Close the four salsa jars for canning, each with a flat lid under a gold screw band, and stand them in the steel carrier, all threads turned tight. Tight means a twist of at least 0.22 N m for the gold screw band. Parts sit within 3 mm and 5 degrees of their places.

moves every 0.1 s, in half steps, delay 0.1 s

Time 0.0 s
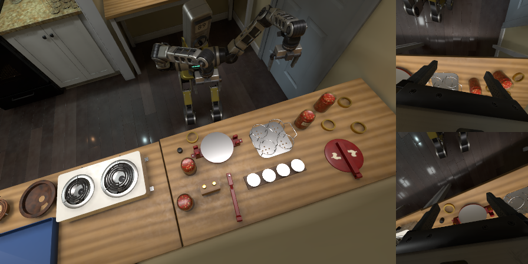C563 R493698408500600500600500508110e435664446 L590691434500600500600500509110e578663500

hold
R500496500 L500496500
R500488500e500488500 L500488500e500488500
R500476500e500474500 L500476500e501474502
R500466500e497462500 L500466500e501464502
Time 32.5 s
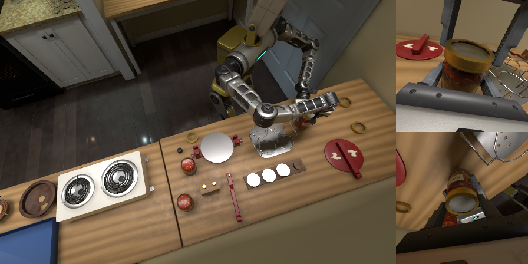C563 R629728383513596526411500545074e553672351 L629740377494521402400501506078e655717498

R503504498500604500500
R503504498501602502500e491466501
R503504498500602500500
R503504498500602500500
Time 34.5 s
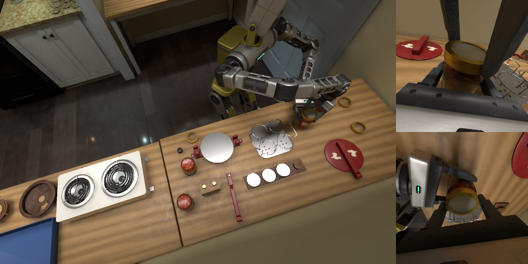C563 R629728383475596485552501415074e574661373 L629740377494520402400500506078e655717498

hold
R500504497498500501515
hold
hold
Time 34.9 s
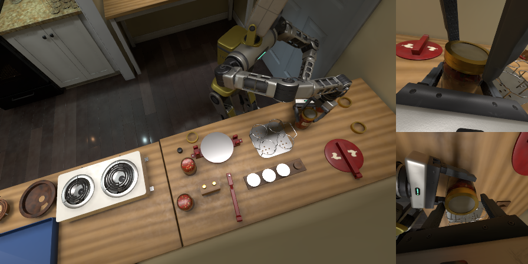C563 R629729382475595485552500414089e575661373 L629740377494520402400501506078e655717498

hold
R500500500500494500500
R500500500500462500500
R500500500502430499500e488484489
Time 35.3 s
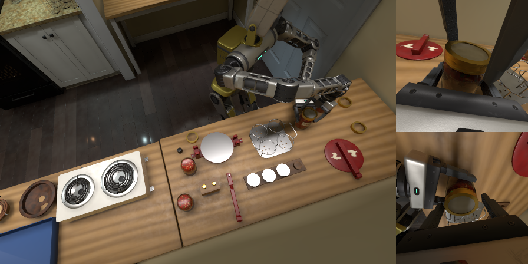C563 R629729382477595482562500422089e574660373 L629740377494520402400501506078e655717498

R500498500502416499500
R502498499500414500500
R502500499500414500500e477482482
R502500499500414500500
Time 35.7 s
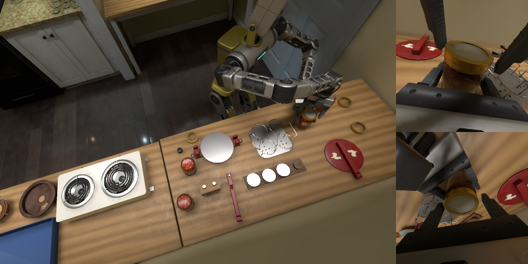C563 R629729382493596472597500476089e570656369 L629740377494520402400501506078e655717498

R500500500500414500500
R500500500500414500500
R502500499500414500500e466498468
R501502502500414500500
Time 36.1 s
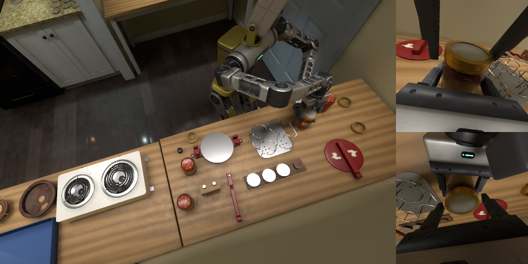C563 R629729382512596473591500541089e563656362 L629740377494520402400501506078e655717498

R501500502500414500500
R500500500501420502500e465508471
R499502498500450500500
R500502500500482500472
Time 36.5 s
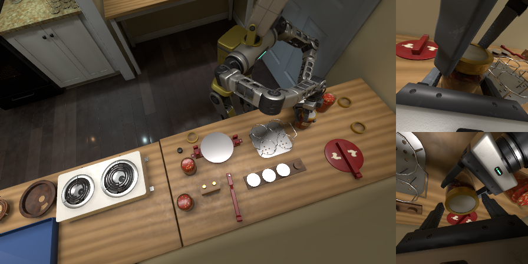C563 R629729382524596483558500581089e557657357 L629740377494521402400501506078e655717498

hold
hold
hold
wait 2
R499500498498518501500
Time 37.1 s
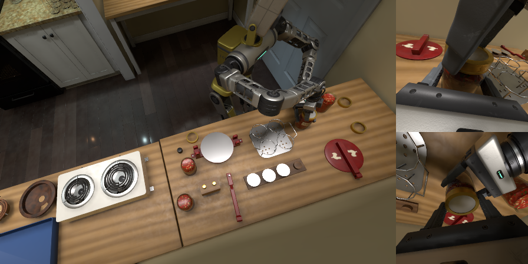C563 R629729382525596484555500583073e556657356 L629740377494521402400500506078e655717498

R499500498498538501500
R499500498500560500500
R498500497498578501500e534490532
R498500497500586500500
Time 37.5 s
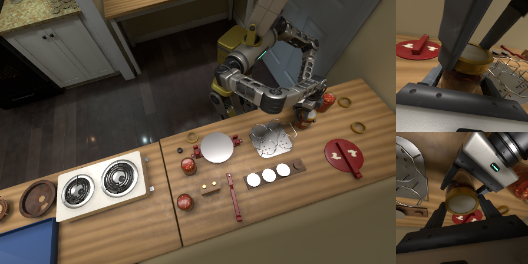C563 R629729382520596478576499565073e559657359 L629740377494520402400500506078e655717498

R498500497500590500500
R496500498498590501500e536500534
R497500500498588501500
R497500500500588500500
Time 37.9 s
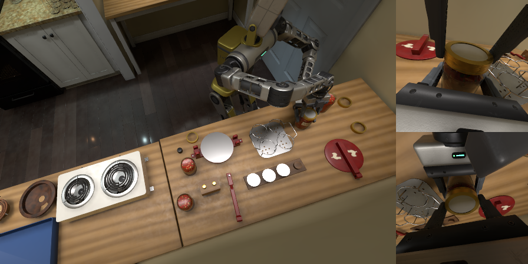C563 R629729382499596471600500495073e568656368 L629740377494520402400500506078e655717498

R497500500500590500500e524510524
R497500500500588500500
R497500500500584500500
R498500501500568500500
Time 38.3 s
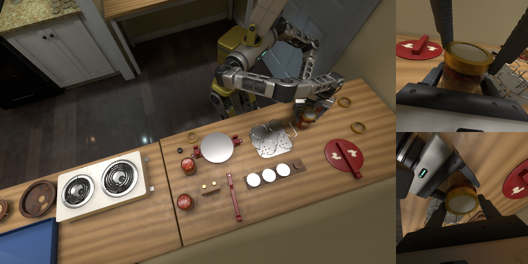C563 R628729382481596478575500434074e573660372 L628740377493520402400500507078e656716498

R498500501500550500500
R500502500500526500500
hold
hold
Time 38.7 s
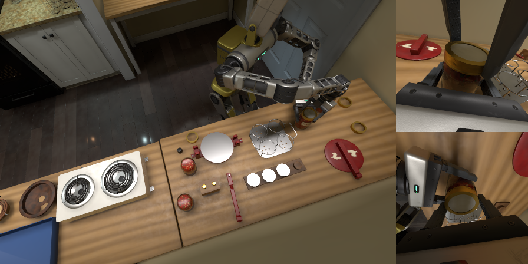C563 R628729382475595484554500416074e574661372 L628740377493521402400500508078e656716498

L502500499500496500533
hold
hold
hold
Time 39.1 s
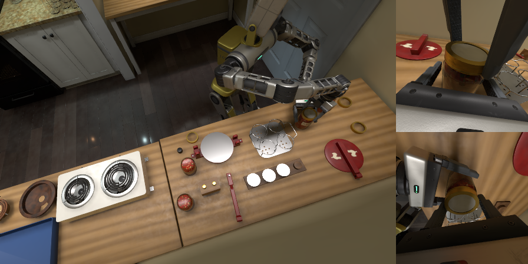C563 R628729382475595484553500415073e574661373 L629740377493521402400500507107e656716498

L500500500
hold
hold
R500490500 L501496516
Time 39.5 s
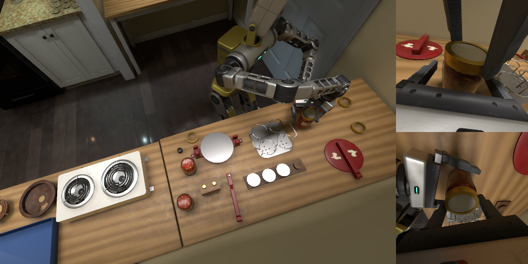C563 R628729382475596485552500415073e574661373 L629740377494521402400500506110e655717498

R500478500e497482502 L504492537
R499452498499490498500e491468501 L505486567
R495430496499480498500e484458499 L504476590503498505500
R486414490500470500500e473452492 L507464583517492525500
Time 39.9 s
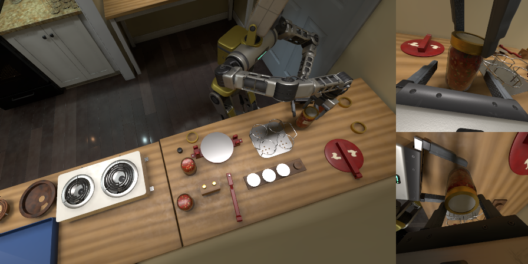C563 R628720382477596483559500419073e572655372 L630737391495522403400499505110e656712512

R476412483500460500500e461448483 L509452565529486545492
R462428473500456500500e448454471 L509448540537480553500
R450446467500454500500e438464460 L508448519538476554500
R443460460500452500500e428472455 L510448508540472555500
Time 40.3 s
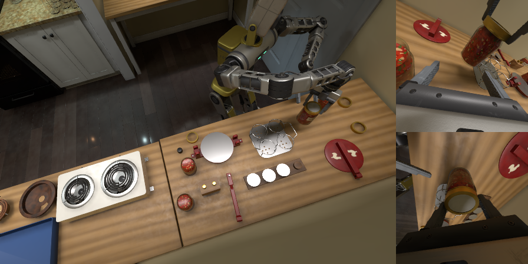C563 R620705376484596476582500443073e561646366 L632726401496543410408463486102e662691516

R432470452498446501500e413478448 L512444506544466557500
R425480448498438501500e401488445 L514444510546458558500
R421488446501436502500e392500446 L521448510546452556500
R421492446501436502500e386512452 L533456509548446552500
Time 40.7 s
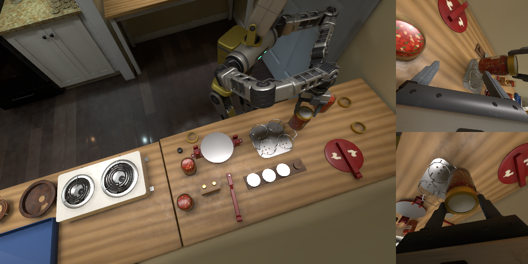C563 R603701365496596471599499485073e539643354 L636714403497570428441441445102e665676509

R422494447500436500500e383522462 L544466511548442547500
R422494447498438501500e377530471 L555478513546440541500
R422494447498440501500e377538481 L562492513544436535500
R422496447500442500500e377546491 L568502514545432530500
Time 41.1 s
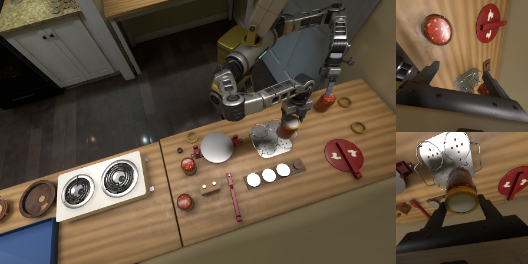C563 R588701354509595471596500528073e518648347 L646709405498588452487452413102e665669502

R423500449501444502500e384550501 L571508514545430522500
R434514458500450503500e405550507 L568516514543430516500
R464538476498460501500e439542506 L558538513540430511500
R488552494500470500500e468532503 L540552511535440505500
